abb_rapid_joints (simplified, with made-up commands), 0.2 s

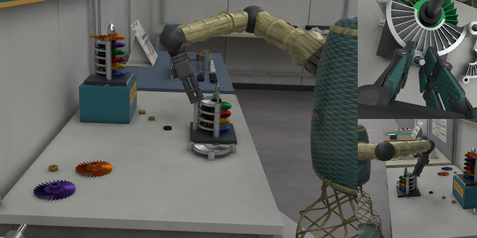R joints 135 75 45 121 -63 -100 51, 491 -413 151, -41 5 -91, 14 99 -1, 19. Torso joints 566. Base. Camera 779 1205 579, -13 -94 -30, -99 13 3
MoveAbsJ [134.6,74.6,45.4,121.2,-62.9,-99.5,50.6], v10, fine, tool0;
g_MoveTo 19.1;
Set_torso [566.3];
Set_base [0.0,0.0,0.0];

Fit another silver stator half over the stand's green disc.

g_MoveTo 33.0;
Set_base [0.1,0.0,0.0];
